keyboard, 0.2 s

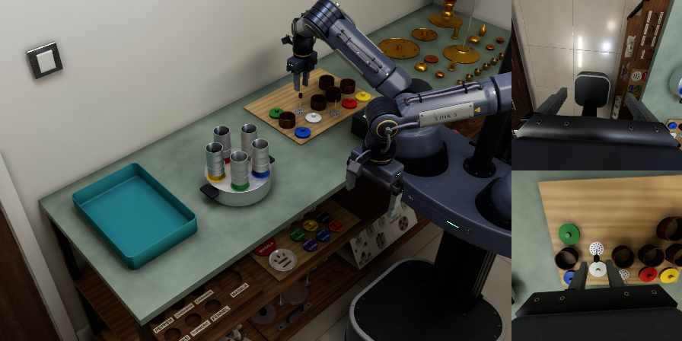R 145 1083 1697, 0 100 0, 71 0 70, 34. L 247 882 906, 0 100 0, -66 0 75, 110. Base. Camera 2011, -1 66 75, 100 2 0

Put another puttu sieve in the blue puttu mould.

R> f5
